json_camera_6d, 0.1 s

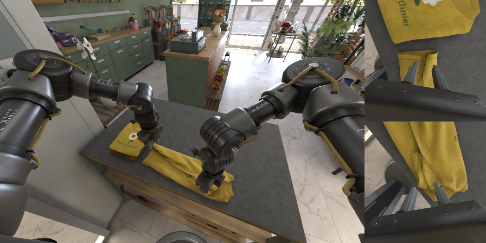R 98 249 515, 0 73 68, 64 -52 56, 44. L -144 114 657, -1 69 72, 64 -55 54, 36. Base. Camera 1405, 0 -73 -68
{"right": {"position": [0.098, 0.249, 0.515], "rotation": [-0.767, -0.439, 0.468, 0.642, -0.525, 0.559], "gripper": 0.044}, "left": {"position": [-0.144, 0.114, 0.657], "rotation": [-0.768, -0.469, 0.436, 0.640, -0.549, 0.538], "gripper": 0.036}, "base": [0.000, 0.000, 0.000]}

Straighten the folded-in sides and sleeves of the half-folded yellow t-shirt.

{"right": {"position": [0.099, 0.250, 0.513], "rotation": [-0.862, -0.347, 0.369, 0.506, -0.589, 0.629], "gripper": 0.044}, "left": {"position": [-0.141, 0.109, 0.663], "rotation": [-0.864, -0.361, 0.352, 0.504, -0.602, 0.619], "gripper": 0.036}, "base": [0.000, 0.000, 0.000]}
